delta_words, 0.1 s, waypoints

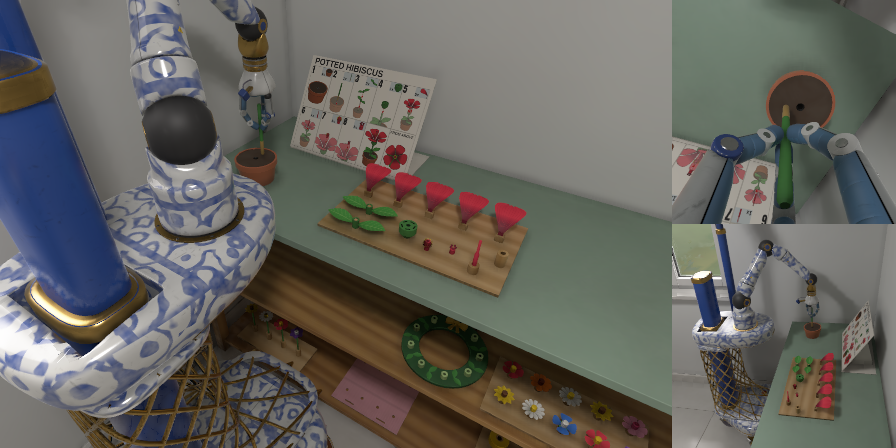R -200 487 1070, -2 100 2, -75 -3 66, 6, tips 0 -9 147, 10 6 146, -10 6 146. Camera 669, 0 61 79, 100 0 0

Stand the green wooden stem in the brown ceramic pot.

R left 26 down 2 away 17 ccw 1 close 6t500504498i496498498m504498498
